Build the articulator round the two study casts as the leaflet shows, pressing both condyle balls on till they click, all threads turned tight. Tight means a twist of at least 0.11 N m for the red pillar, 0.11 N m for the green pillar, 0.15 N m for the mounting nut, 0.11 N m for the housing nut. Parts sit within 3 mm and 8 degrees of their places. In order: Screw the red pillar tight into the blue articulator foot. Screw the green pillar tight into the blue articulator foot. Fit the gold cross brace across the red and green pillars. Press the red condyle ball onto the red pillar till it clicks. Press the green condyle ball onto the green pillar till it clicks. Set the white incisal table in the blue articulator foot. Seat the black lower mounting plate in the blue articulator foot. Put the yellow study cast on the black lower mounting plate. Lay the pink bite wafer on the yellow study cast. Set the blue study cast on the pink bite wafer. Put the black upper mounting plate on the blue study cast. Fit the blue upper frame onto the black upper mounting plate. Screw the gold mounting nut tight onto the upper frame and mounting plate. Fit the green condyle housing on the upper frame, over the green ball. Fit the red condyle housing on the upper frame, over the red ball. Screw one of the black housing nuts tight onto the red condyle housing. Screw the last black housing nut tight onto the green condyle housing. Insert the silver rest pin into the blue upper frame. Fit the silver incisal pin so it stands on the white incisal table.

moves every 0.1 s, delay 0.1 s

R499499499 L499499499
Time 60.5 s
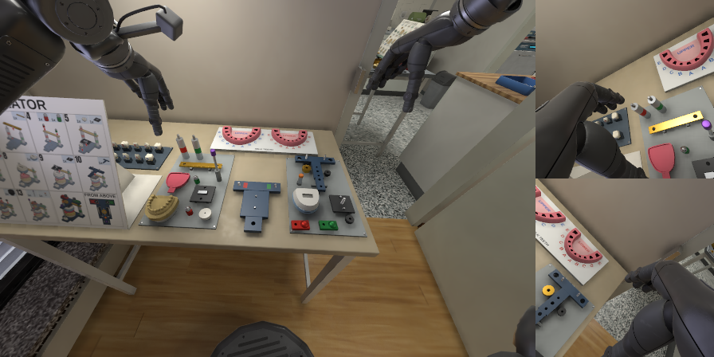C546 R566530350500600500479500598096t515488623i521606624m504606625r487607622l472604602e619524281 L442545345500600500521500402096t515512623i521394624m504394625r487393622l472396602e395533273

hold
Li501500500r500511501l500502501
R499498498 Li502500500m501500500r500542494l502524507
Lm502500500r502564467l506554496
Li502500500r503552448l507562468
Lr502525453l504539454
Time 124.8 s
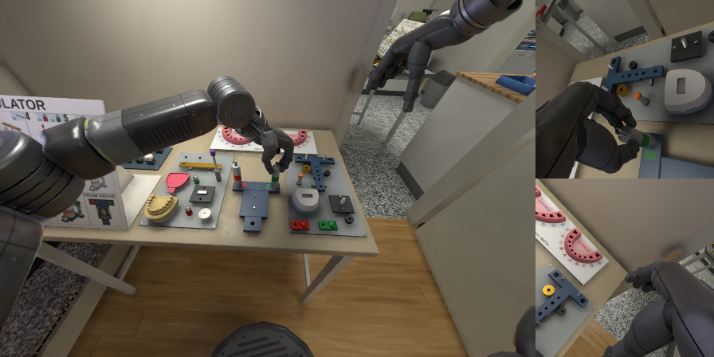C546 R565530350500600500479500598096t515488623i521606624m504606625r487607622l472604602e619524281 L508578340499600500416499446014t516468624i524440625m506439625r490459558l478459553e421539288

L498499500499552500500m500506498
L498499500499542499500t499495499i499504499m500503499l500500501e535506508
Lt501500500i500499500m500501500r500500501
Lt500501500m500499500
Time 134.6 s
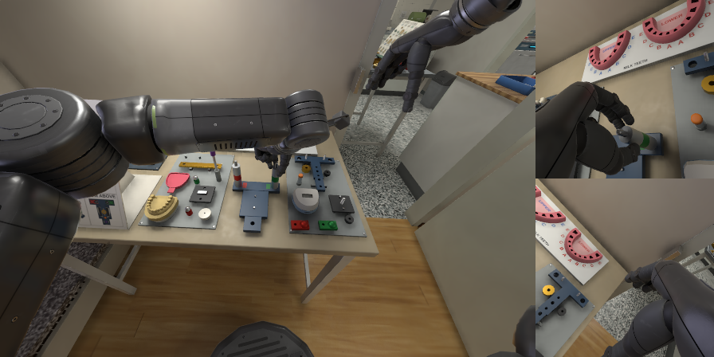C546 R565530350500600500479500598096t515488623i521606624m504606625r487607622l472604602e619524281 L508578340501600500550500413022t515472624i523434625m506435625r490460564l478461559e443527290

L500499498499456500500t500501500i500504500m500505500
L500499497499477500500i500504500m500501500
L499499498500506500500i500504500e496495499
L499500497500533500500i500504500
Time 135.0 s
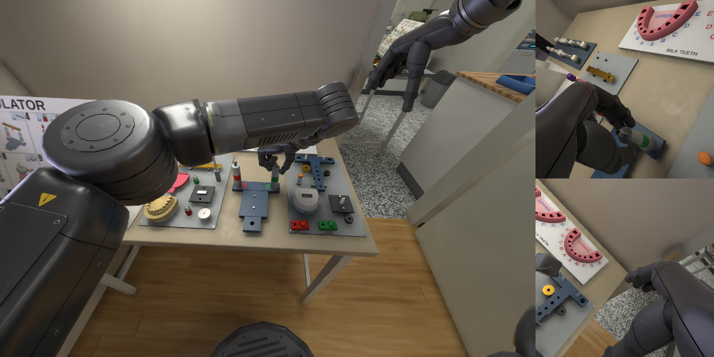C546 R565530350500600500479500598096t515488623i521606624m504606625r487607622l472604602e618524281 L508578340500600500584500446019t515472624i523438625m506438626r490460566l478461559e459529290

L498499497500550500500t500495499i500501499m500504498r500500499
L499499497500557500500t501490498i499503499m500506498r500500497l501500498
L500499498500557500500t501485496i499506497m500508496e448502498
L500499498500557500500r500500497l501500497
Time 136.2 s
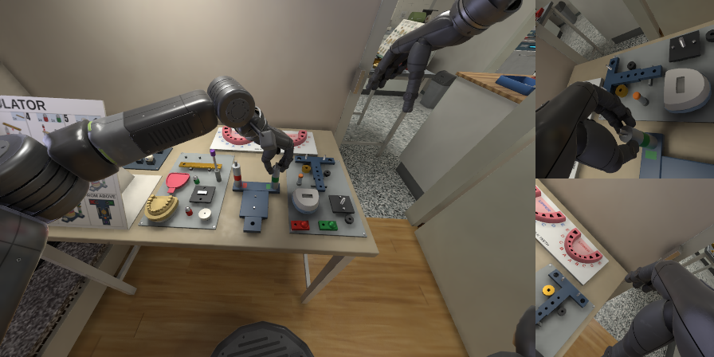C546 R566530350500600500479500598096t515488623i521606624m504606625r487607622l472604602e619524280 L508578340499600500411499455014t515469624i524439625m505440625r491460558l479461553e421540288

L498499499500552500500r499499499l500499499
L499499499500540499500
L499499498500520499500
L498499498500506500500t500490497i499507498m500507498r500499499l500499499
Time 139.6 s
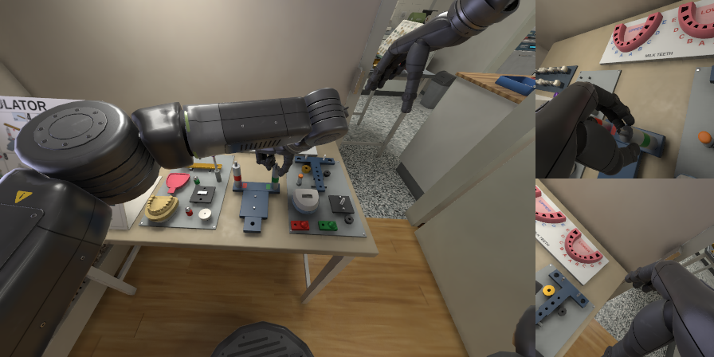C546 R565531350500600500479500598096t515488623i521606624m504606625r487607622l472604602e619524281 L508578340500600500567500426022t515472624i523434626m507434625r490459564l479461559e452530291

Lt500496500i500506500
L499499499t500494500i500501500
Lt500491497i499505498m500503498
Lt502482494i498510497m499508497r500500498l500500498
Lt503473489i498515494m499512494r500500497l501500497
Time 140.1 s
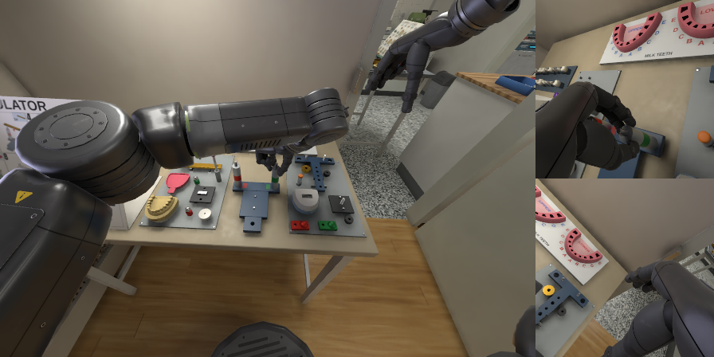C546 R565531350500600500479500598096t515488623i521606624m504606625r487607622l472604602e619524281 L508578340500600499567500426015t515469625i524438626m507438625r490460566l479461560e452530291

hold
Li498515495m500512495r500500497l501499497
Lr500500497
Lt503474489l500500498
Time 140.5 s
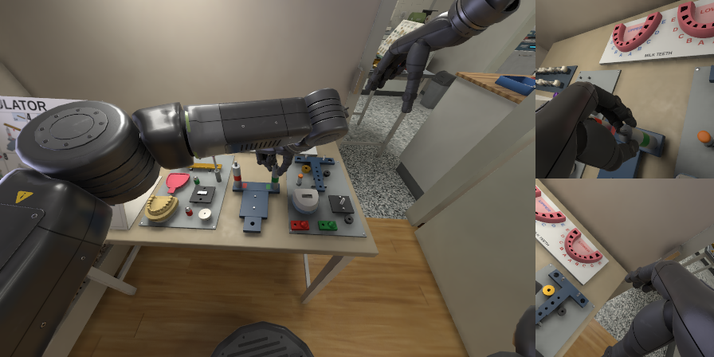C546 R565531350500600500479500598096t515488623i521606624m504606625r487607622l472604602e619524281 L508579340500600499567500426013t515467624i525439625m507439625r490460562l479460556e452530291

Lr500500497l500500498
hold
Lr500499497l500499498
L499499499501509499500
L499499499500520499500e481496500
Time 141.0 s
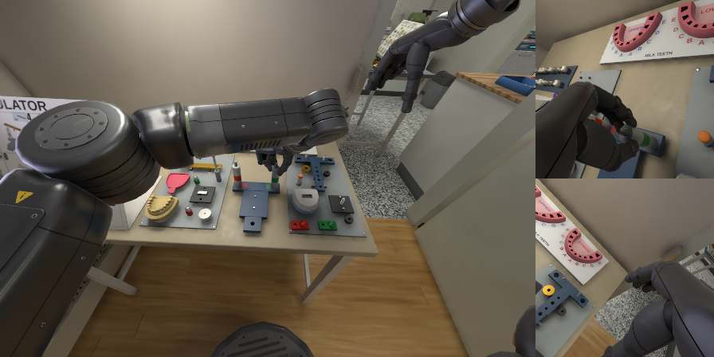C546 R565531350500600500479500598096t515488623i521606624m504606625r487607622l472604602e619524281 L508578340500600500566500425013t515468624i525440626m507439625r491460558l479460553e452530291

L499498499500528500500r499499499l500499498
L499498499500530500500
L499498499500530500500
L499499499500530499500r500499499
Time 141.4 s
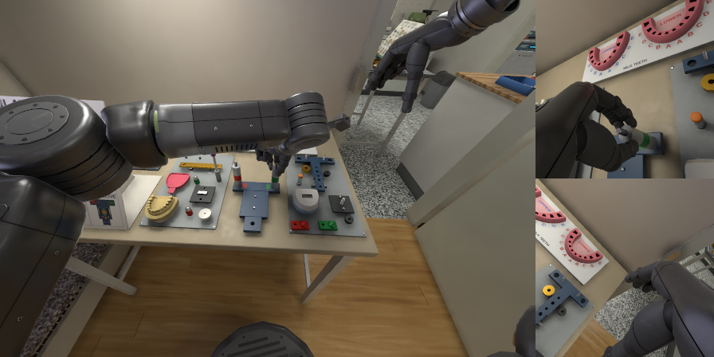C546 R565531350500600500479500598096t515488623i521606624m504606625r487607622l472604602e619524281 L508578340499600500540500408013t515468624i525440626m507439625r490459557l478459551e443529291

L499498499500530499500e474503498
L499498499500530499500
L499498499500529500500
L499498499500529500500
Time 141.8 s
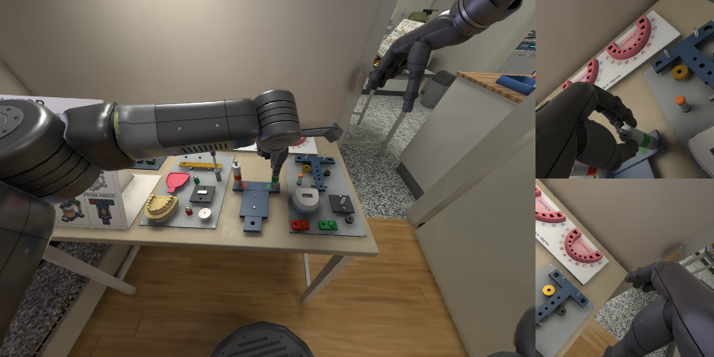C546 R566530350500600500479500598096t515488623i521606624m504606625r487607622l472604602e619524281 L508578340500600500495500400013t515468624i525440626m507439625r490458556l478459551e432530289

L499498498500529500500
L499498499500530499500e482510497
L499498499500530499500
L499498499500530500500
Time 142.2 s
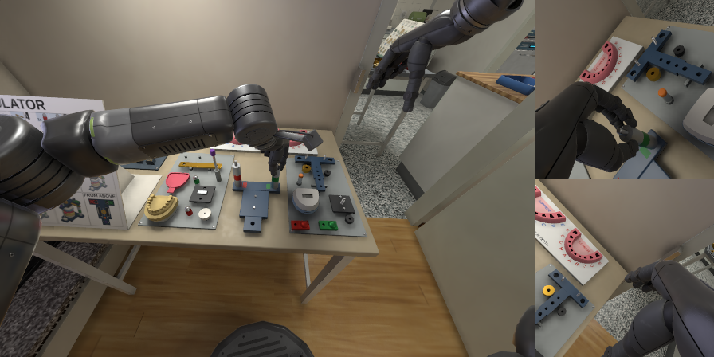C546 R566530350500600500479500598096t515488623i521606624m504606625r487607622l472604602e619524281 L508578340500600500456500410013t515468624i525440626m507439625r490458556l478459551e424534288

L499498499500530500500
L499498499500530500500
L499498498500530500500
L499498498500530500500t504474490i496515494r500499499
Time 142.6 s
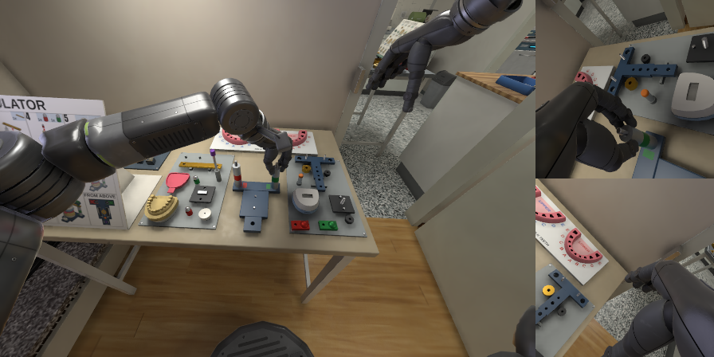C546 R566530350500600500479500598096t515488623i521606624m504606625r487607622l472604602e619524280 L508578340500600500424500435013t515467624i525440626m507439625r490458556l478459551e420539288

L499498499500530500500
L499498499500530500500e512510504
L498498498500530500500
L498498499500530500500
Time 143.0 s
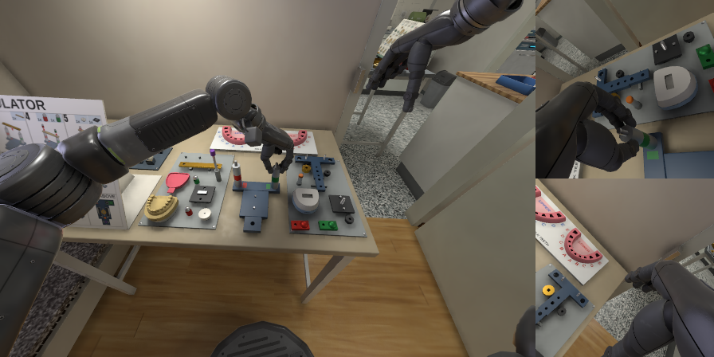C546 R566530349500600500479500598096t515488623i521606624m504606625r487607622l472604602e619524280 L508578340500600500405500470013t516468624i524439626m507439625r490457556l478459551e423544289

L499498499500530500500
L499498499500530500500
L499498498501521500500
L498498498501510500500
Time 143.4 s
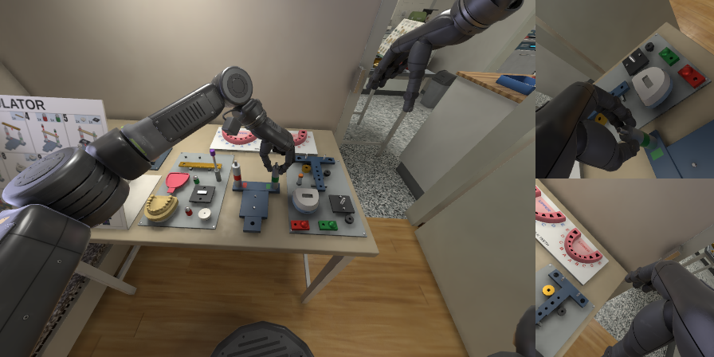C546 R565530349500600500479500598096t515488623i521606624m504606625r487607622l472604602e619524280 L508578340500600500400500510013t517468624i524439626m507439625r490457556l478459551e431547291

hold
hold
L499499498500500500500
hold
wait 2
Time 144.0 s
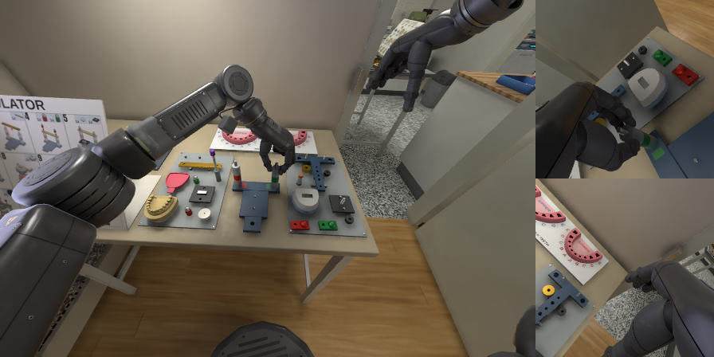C546 R565530349500600500479500598096t515488623i521606624m504606625r487607622l472604602e619524280 L508578340501600500401501514013t517467624i524439626m507439625r490457556l478459551e433547291

Lt501475490m499510495
Lt500488497i499507498m499505498
L498498498500499501500t500501500i500499500m501500500
L498498498500498501500m501499500
L498499498500495501500t500501500i500498500m501498500
L498499498500479500500t500502500i500498500m500498500
L498499499500460500500t500503500i500497500m500497500
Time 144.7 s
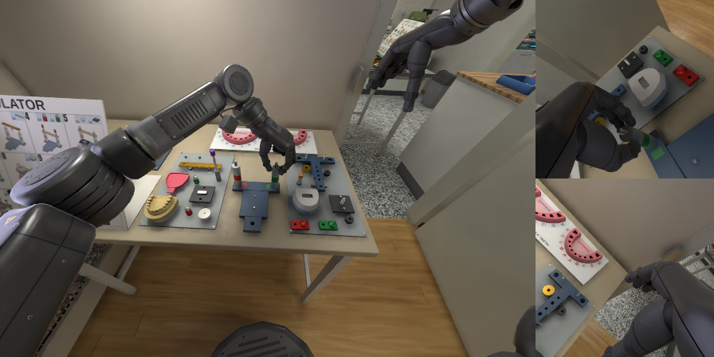C546 R565530349500600500479500598096t515488623i521606624m504606625r487607622l472604602e619524280 L508578340500600500401500512017t517470625i524437626m507437625r490457556l478459551e432547291

L499499498500451500500t500503500
L500499498501449500500m500498499e477479493
L501499498501451500500m500500499
L500499498500452499500i500499500r500501502l500501501e498483498
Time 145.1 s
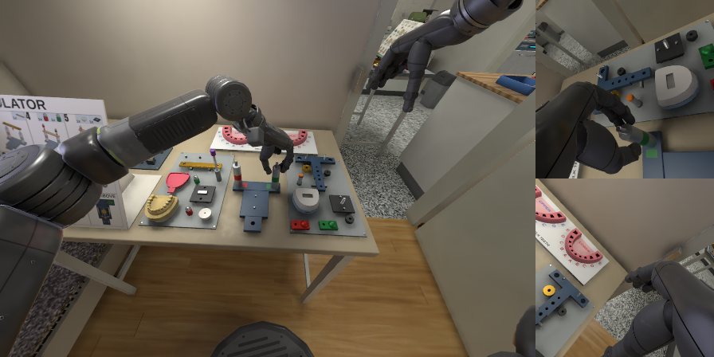C546 R565530350500600500479500598096t515488623i521606624m504606625r487607622l472604602e619524281 L508578340499600500411499455023t517472625i524434626m507434625r490457556l478459551e422544289

L500498498500454499500t499500500i500500499r500501504l500501503e508492502
L500498499501468499500r500502507l501502507
L500498499501485500500m499500501
Lt499500500l500500503
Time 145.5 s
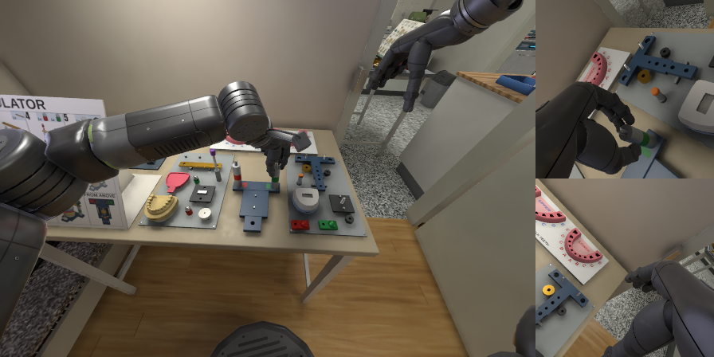C546 R566530350500600500479500598096t515488623i521606624m504606625r487607622l472604602e619524281 L508578339500600500450500413024t516473625i524434625m507434625r490459559l478460554e422538288

Lr500500502l500500502
Lr500500502l500500502
Lt500494500i500504500m500506500r500500503
hold
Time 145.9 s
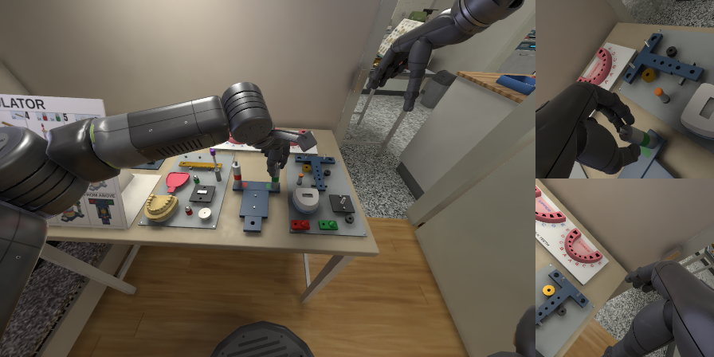C546 R566530349500600500479500598096t515488623i521606624m504606625r487607622l472604602e619524281 L508578339500600500453500412023t515473625i524434625m506434626r490460564l479461559e423538288

Li500505500m500506500
Lt500499500i499500500m500502499
L499499499t501489497i499504499m500506497r500500499l500500499
Lt502479493i498509497m500510495r500500497l500500497
Lt503473489i498513496m499514494l501500497
Lm499513494r500500497
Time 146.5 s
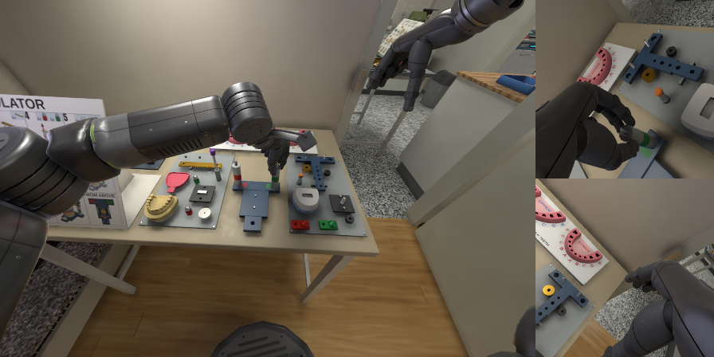C547 R566530349500600500479500598096t515488623i521606624m504606625r487607622l472604602e619524281 L508578339500600500453500412014t515467624i523437625m506438625r490460564l478461557e423538288

Lt502474489i498513495m499514494r500500497l501499498
Ll500500498
Li498514495r500500497l500500498
Lr500500497l500500498
hold
L499498499500502500500r500499497l500499498
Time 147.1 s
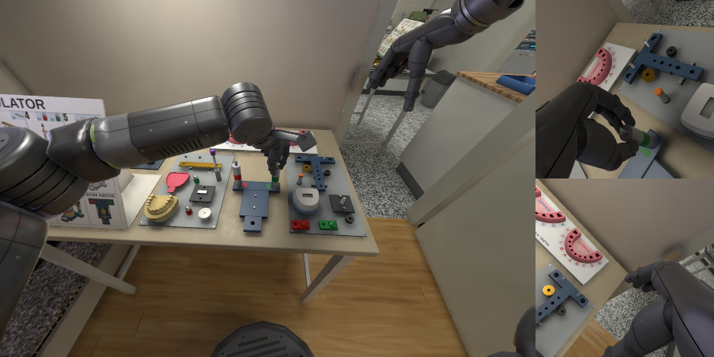C546 R566530349500600500479500598096t515488623i521606624m504606625r487607622l472604602e619524281 L508578339500600500453500412013t515467624i524438625m506440625r490460559l479460554e423538288

L499498499500511500500
L499498499500522500500
L499498499500528499500r499499499l500499499
L500498499500530499500
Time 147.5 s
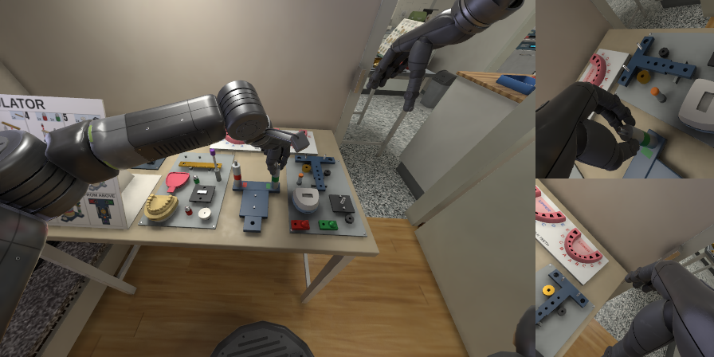C547 R566530349500600500479500598096t515488623i521606624m504606625r487607622l472604602e619524281 L508578340499600500441500419013t517467624i524437625m505440625r491459557l479459552e421540288

L500498498500530500500t498477491i498512496m500509496r499499499l500499499
L500498498500531500500t497476490i498514495m500510495r500498499
L500498498500531500500t496474489
L500498498500529499500t495475489e512508503
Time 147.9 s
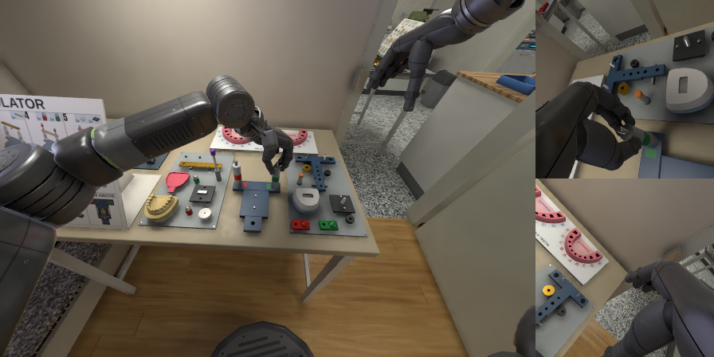C547 R566530349500600500479500598096t515488623i521606624m504606625r487607622l472604602e619524280 L508578340500600500414500449012t520466624i524437625m505441625r490458556l478458551e421545288

L500498498500523499500t494475490i498515495
L499499498500496500500
Lt492475490
hold
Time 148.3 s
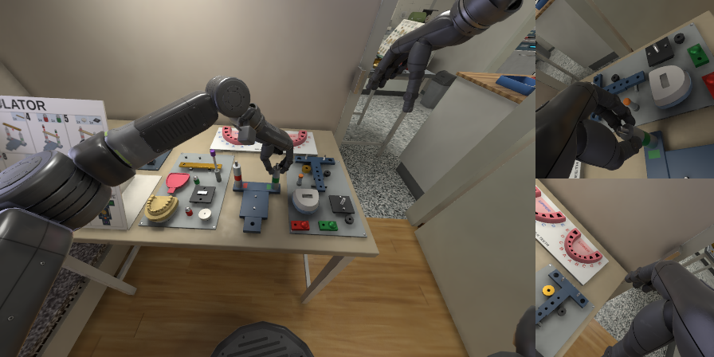C546 R566530350500600500479500598096t515488623i521606624m504606625r487607622l472604602e619524280 L508578340500600500405500470012t520466624i524437625m505442625r490457556l478458551e424547289

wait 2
Lt495481493i498511497m501508497
Lt498494498i499504499m500503499
Lt500501500i500499500m500499500
L499499499t500501500i500499500m500499500
Lt499502500i500498500m500498500
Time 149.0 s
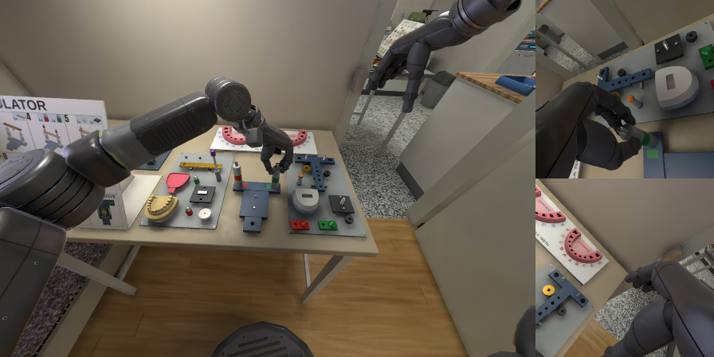C546 R566530350500600500479500598096t515488623i521606624m504606625r487607622l472604602e619524281 L508578340500600500407500463015t519468624i524436626m505440625r490457556l478458551e423547289

Lt499502500i500498500m500497500
Lt499506500i500495500m500493500r500501501l500501501
Lt498506500m501493500r500501502
Lt497505500i500498500m501495500r500502506l501502505
Lt497502500i499501500r500501504l501501504
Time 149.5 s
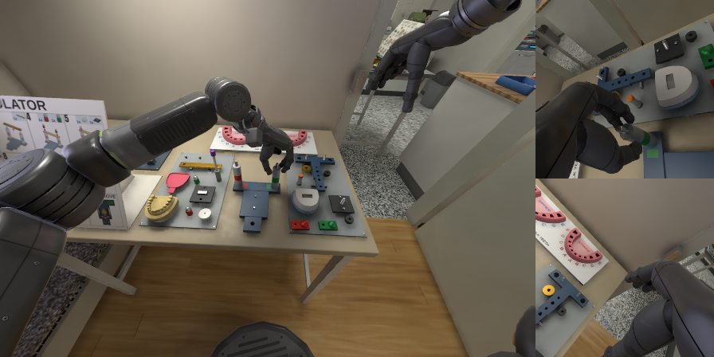C546 R565530350500600500479500598096t515488623i521606624m504606625r487607622l472604602e619524281 L508578340500600500407500463025t518473624i524431626m505433625r490457557l478459551e423547289

Lm501500500r500502507l500500505
Lr500501505l500501504
Ll500501504
Lr500500502
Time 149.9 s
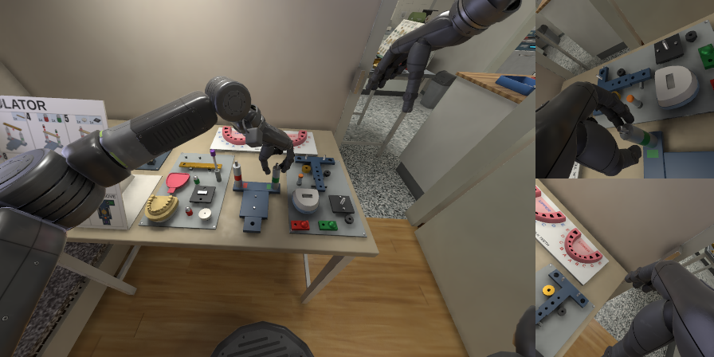C546 R565530350500600500479500598096t515488623i521606624m504606625r487607622l472604602e619524281 L508578340500600500407500463028t515475624i523432626m506432625r490460564l478460557e423547289

hold
hold
L499490499
L499480500500499500500t500502500i500498500m500498500
L496472506500496500500m500497500
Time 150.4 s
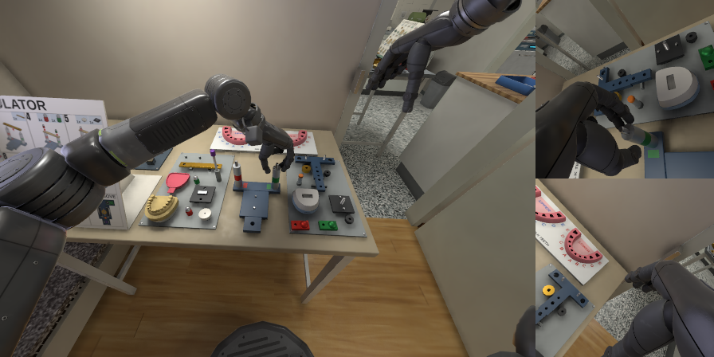C546 R566530350500600500479500598096t515488623i521606624m504606625r487607622l472604602e619524281 L508576340500600500407500463028t515475624i523432626m506432625r490460566l478461560e423546289

L491473513500491500500i500498500
L484484523500486500500m500499500
L479499531501483500500
L475509535501481500500
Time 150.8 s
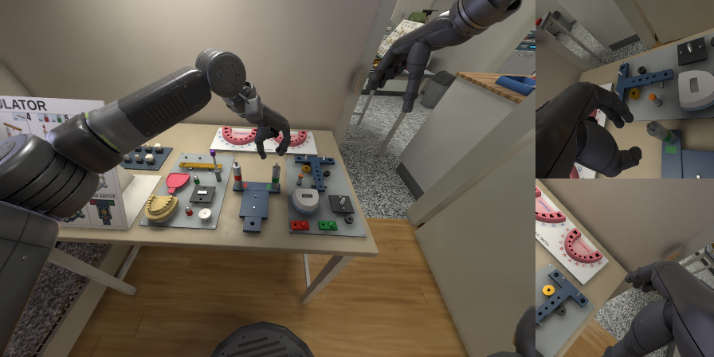C546 R566530350500600500479500598096t515488623i521606624m504606625r487607622l472604602e619524281 L504569347500600499413500451032t515477624i523430626m506429625r490460566l478461560e424541289

L473512534500481500500
L470512530500481500500
L468513526501481500500
L464514522501480500500
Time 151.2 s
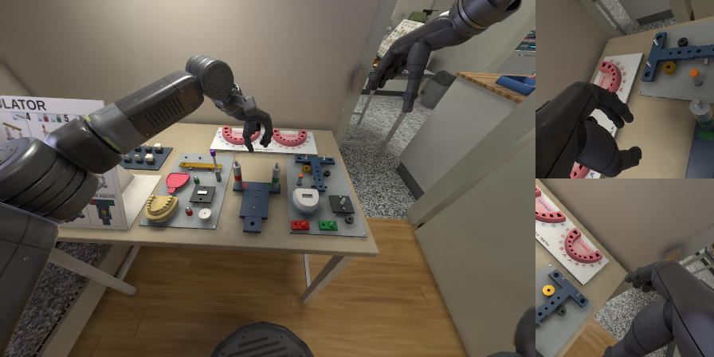C546 R565530350500600500479500598096t515488623i521606624m504606625r487607622l472604602e619524281 L494573358500600499426499433032t515477624i523430626m506429625r490460566l478461560e423542289

L462515519501480500500e485502496
L460515513500481500500
L458514508500481500500
L457513503500481500500
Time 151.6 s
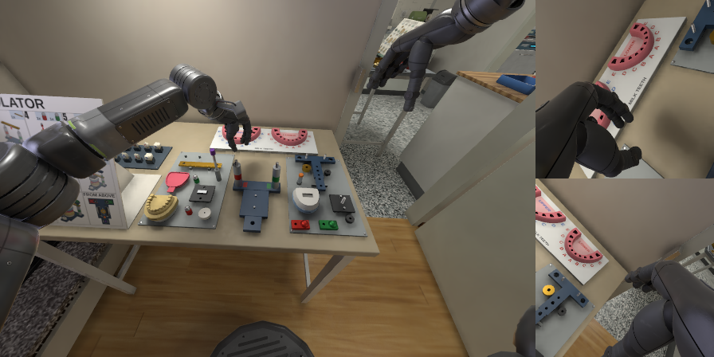C547 R566530349500600500479500598096t515488623i521606624m504606625r487607622l472604602e619524280 L478579367500600500449500414032t515477624i523430626m506429625r490460566l478461560e417543287

L457513498500481501500
L458512493500481501500
L458512489500481500500e473501485
L461511487500482500500
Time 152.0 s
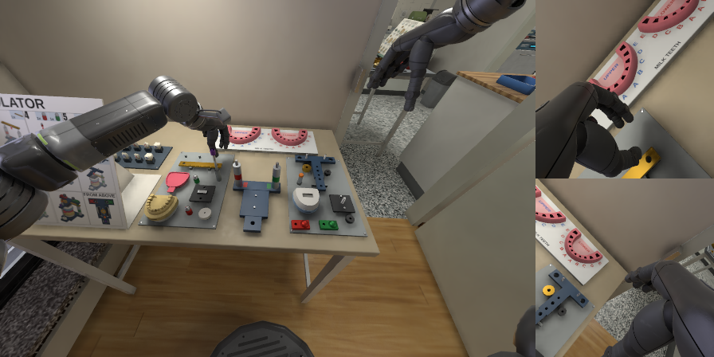C547 R566530349500600500479500598096t515488623i521606624m504606625r487607622l472604602e619524280 L461585366500600500474499404032t515477624i523430626m506429625r490460566l478461560e407545282

L466509487500484500500
L472507489500487500500
L478506492500490500500
L488503495
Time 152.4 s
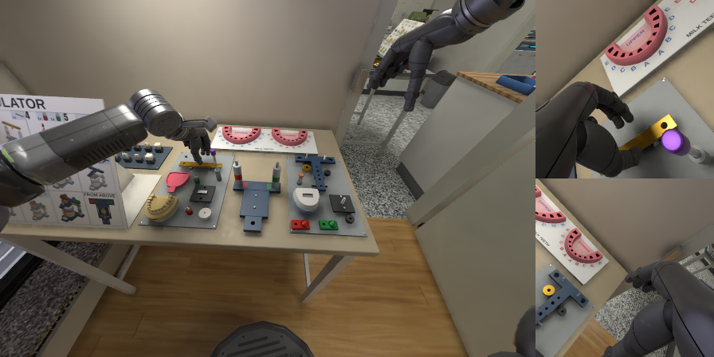C546 R566530349500600500479500598096t515488623i521606624m504606625r487607622l472604602e619524281 L449589361500600500494500400032t515477624i523430626m506429625r490460566l478461560e398546276

L496500497500498501500
L499499498
L499499499500500500500
L499499499
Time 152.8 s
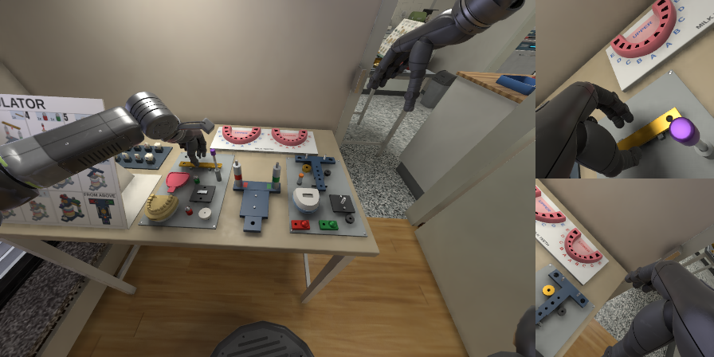C547 R566530349500600500479500598096t515488623i521606624m504606625r487607622l472604602e619524280 L447590361499600500497500400032t515477624i523430626m506429625r490460566l478461560e396546275

L499502499
L499509499
L499514499
L499514499
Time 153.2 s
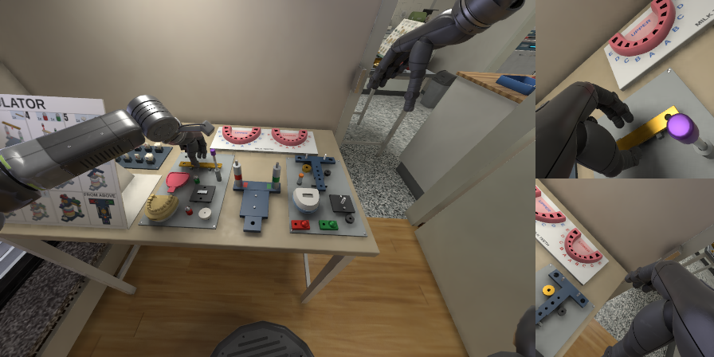C546 R566530349500600500479500598096t515488623i521606624m504606625r487607622l472604602e619524281 L447592361500600500497500400032t515477624i523430626m506429625r490460566l478461560e396547275

L499509499
hold
hold
hold
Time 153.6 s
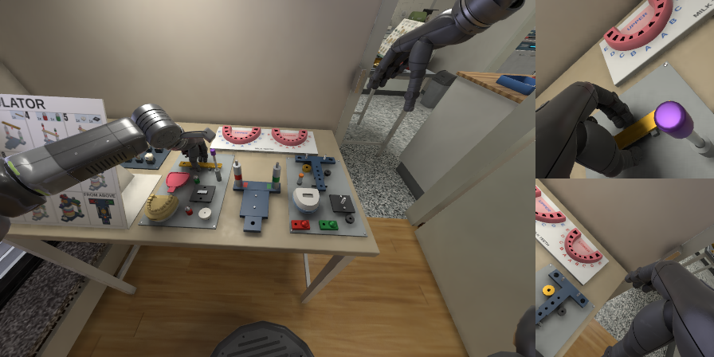C547 R566530349500600500479500598096t515488623i521606624m504606625r487607622l472604602e619524280 L447595361500600500497500400032t515477624i523430626m506429625r490460566l478461560e396549275

Lt500495500i500506500m500505500
hold
Lt500495500i500507500m500505500
Lt500495500i500507500m500505500
Li500507500m500505500
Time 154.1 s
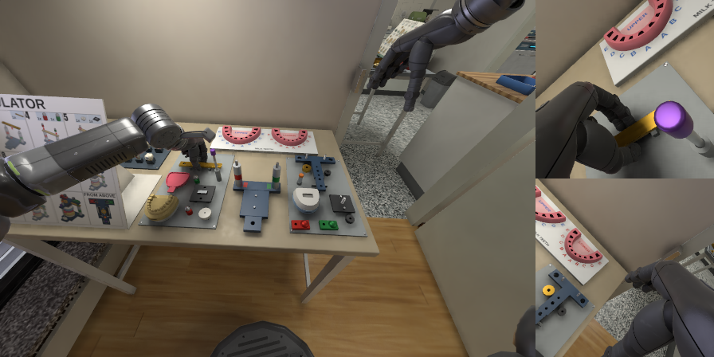C547 R566530349500600500479500598096t515488623i521606624m504606625r487607622l472604602e619524280 L447595361500600500497500400022t515472624i523435626m506434625r490460566l478461560e396549275

Lt500496500i500502499m500505500
Lt500501500m500505500
Lt500496499i500505499m500501499
Lt500489497i499509498m500504498r500500499l501500499
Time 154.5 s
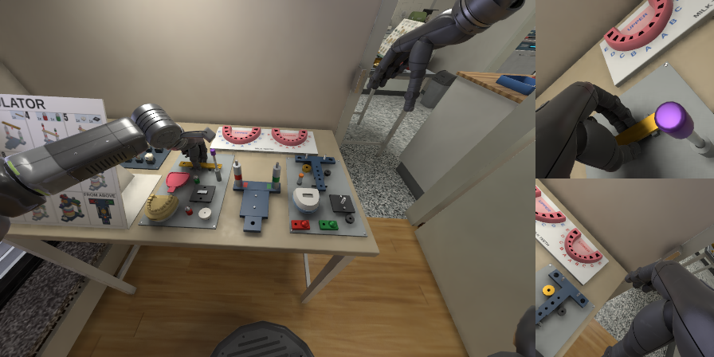C547 R566530349500600500479500598096t515488623i521606624m504606625r487607622l472604602e619524280 L447595361500600500497500400018t515471625i524438625m506439626r490460566l478461560e396549275

Lt501482495i499511498m500506497r500500497l501500497
Lt502480494i498511497m499507497
Lm499507497r500500497
Lr500500497l501499497
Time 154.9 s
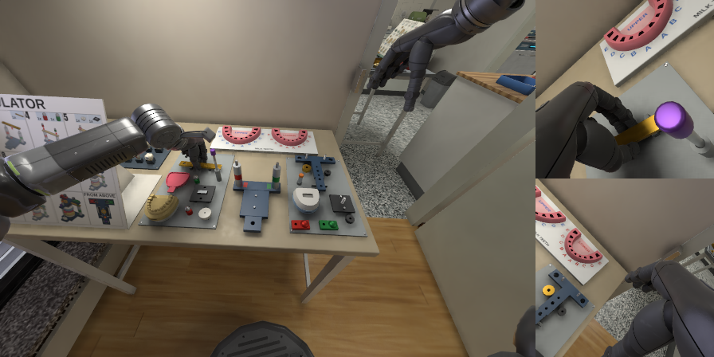C546 R566530349500600500479500598096t515488623i521606624m504606625r487607622l472604602e619524280 L447595361500600500497500400015t515470625i524441626m507439625r490460563l479461557e396549275

hold
Li498511496r500500497
L499498499r500500497l500500498
L500490499
L502481500r500499497l500500498e503489502
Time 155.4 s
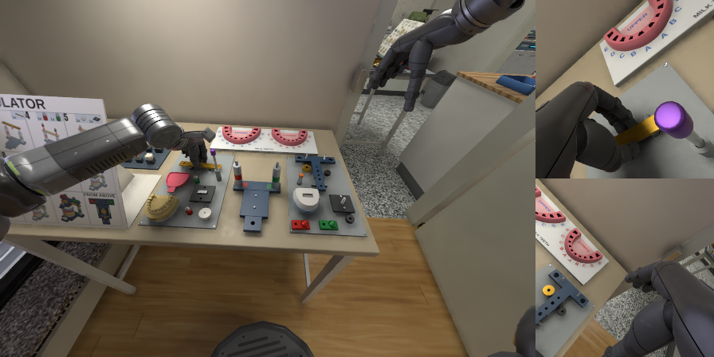C546 R566530349500600500479500598096t515488623i521606624m504606625r487607622l472604602e619524280 L447595361500600500497500400015t515470625i524441626m506439625r490460560l479460554e396549275

L511473503e510484507
L522471507
L537473512t503481494r499499499l500499499
L547476515
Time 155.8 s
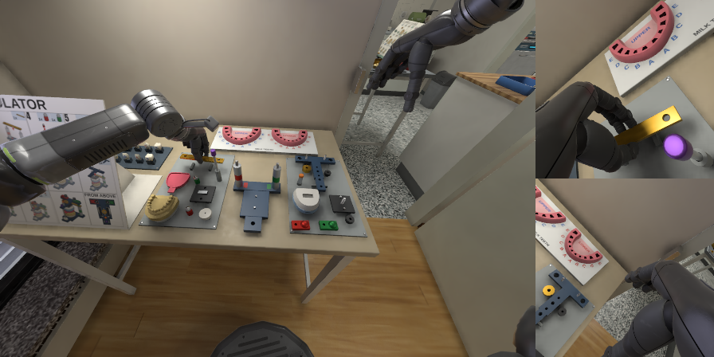C546 R566530350500600500479500598096t515488623i521606624m504606625r487607622l472604602e620524281 L451587362500600500497500400015t514470625i524441626m506439625r491459557l479460552e399544277

L553476510
L553475501t504481494r500498499l500499499e539484517
L551472489e533481512
L547473478500501500500e527481508
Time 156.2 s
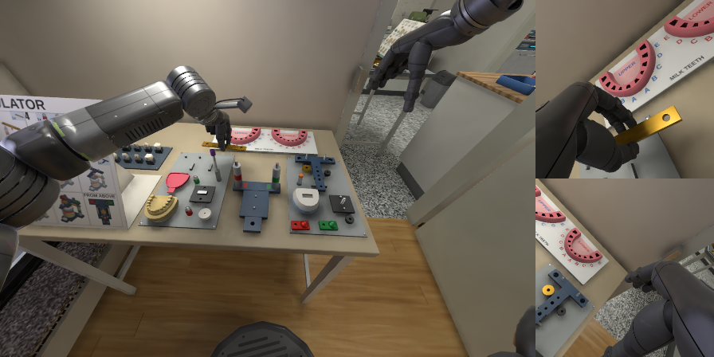C547 R566530349500600499479500598096t515488623i521606624m504606625r487607622l472604602e619524280 L470578366500600499497499400015t515470625i524441626m506439625r490458556l478459551e414539285

L541473467e517482503
L535475459e510482500
L526478457
L519483458
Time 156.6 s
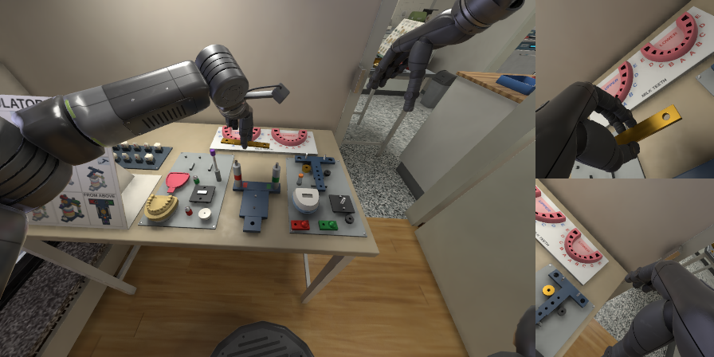C546 R566530349500600500479500598096t515488623i521606624m504606625r487607622l472604602e619524280 L488568356500600500496500400015t515470625i524441626m506439625r490457556l478458550e421532287

L513492464
L509500471
L505508482
L502512492
